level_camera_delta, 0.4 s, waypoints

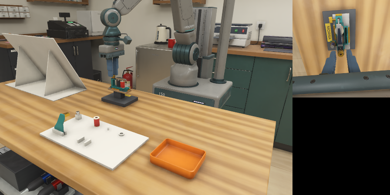R -140 230 890, 0 100 0, -51 0 -86, 23. Base. Camera 353, 0 36 93, 100 -1 0

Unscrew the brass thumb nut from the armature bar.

R500500500500607500500 B500500500
